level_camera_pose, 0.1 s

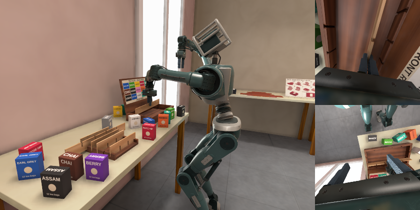R 192 5 1462, 0 100 0, -36 0 -93, 110. L -59 311 1403, 0 100 2, -90 -1 43, 4. Base. Camera 405, 0 22 98, 100 -2 0
R548501615500600500464500407110 L485578601500600502410499543004 B500500500

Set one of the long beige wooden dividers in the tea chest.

L485580601500600502409499542000
